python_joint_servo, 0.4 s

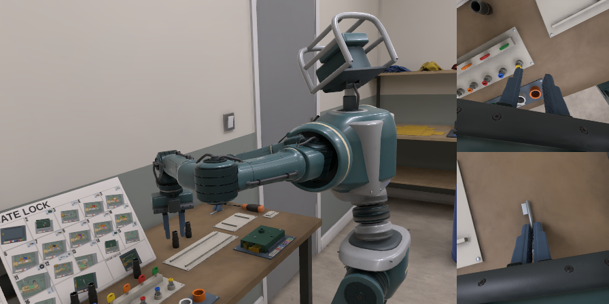R joints 73 15 -87 31 114 -66 -80, 636 -126 12, 6 50 -86, 100 -8 2, 5. L joints 102 78 -104 110 92 -86 -8, 399 387 147, 1 -1 -100, -64 -77 0, 30. Torso joints 439. Base. Camera -338 1141 595, 57 -80 -21, -82 -57 -5
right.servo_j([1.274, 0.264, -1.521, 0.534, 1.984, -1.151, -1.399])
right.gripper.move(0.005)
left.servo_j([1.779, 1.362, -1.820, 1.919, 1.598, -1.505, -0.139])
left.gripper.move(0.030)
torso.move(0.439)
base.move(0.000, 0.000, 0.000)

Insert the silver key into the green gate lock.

right.servo_j([1.357, 0.350, -1.524, 0.712, 1.964, -1.187, -1.269])
right.gripper.move(0.000)
left.servo_j([1.778, 1.363, -1.820, 1.919, 1.597, -1.504, -0.139])
